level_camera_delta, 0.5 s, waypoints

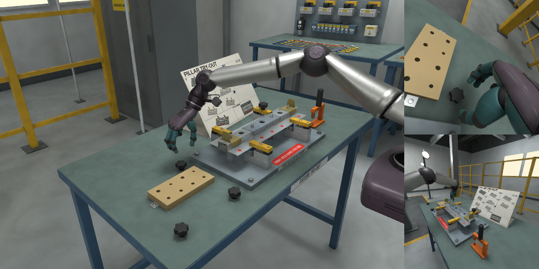R -84 521 959, 1 100 1, -85 1 -53, 52, tips 14 13 124, 24 81 125, 6 81 125, -10 40 66, -21 39 60. Base. Camera 591, -2 45 89, 100 4 0

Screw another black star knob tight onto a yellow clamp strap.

R488519488500488501501t500500500i500500500m500500500r500500500l500500500 B500500500
